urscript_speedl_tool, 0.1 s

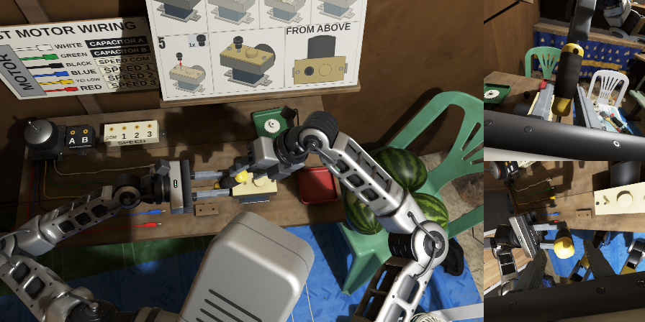R 10 824 347, -61 79 -4, 78 61 14, 56. L -42 883 344, 98 14 14, 13 5 -99, 31. Base. Camera 1860, 0 91 41, 100 0 0

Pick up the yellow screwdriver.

speedl(in_tool([0.000, 0.004, 0.135, 0.00, 0.00, 0.00]), a=5) # right
rq_move(124) # right
speedl(in_tool([0.000, 0.000, 0.000, 0.00, 0.00, 0.00]), a=5) # left
rq_move(206) # left
set_base([0.000, 0.000, 0.00])
